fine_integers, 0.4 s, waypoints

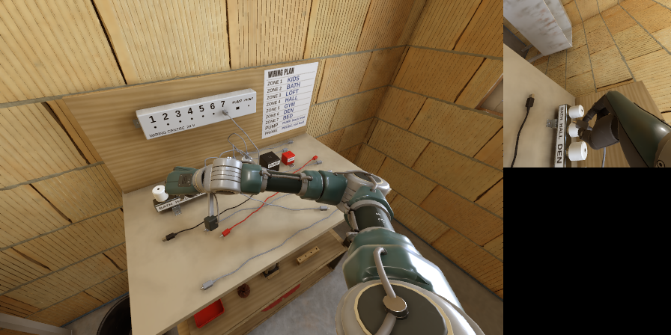R 562 -83 165, 57 -4 -82, 45 85 27, 3, tips 16 33 124, 16 58 126, 7 44 65, -10 42 58, -22 41 53. Base. Head -33 41. Camera 124 -50 600, 64 -41 -65, -54 -84 0
56224,-8260,16478,7103,24412,1623,299,1587,3317,12423,1586,5808,12567,650,4423,6512,-981,4226,5809,-2151,4100,5285,0,0,0,-5738,7101

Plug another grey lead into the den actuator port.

60020,-11001,18302,3748,23176,592,0,1609,4019,12218,1683,5202,12367,639,4404,6583,-991,4210,5791,-2115,4098,5277,20,-7,1,-5719,7097
